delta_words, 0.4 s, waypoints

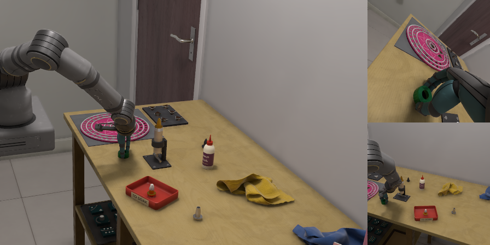R -144 802 1586, 0 100 0, 8 0 100, 32, tips 13 16 104, 20 61 106, 5 61 105. Base. Camera 1618, 3 39 92, 100 -7 0

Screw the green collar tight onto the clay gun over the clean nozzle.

R up 20 close 14t501509498i499494499m500497499 B500500500
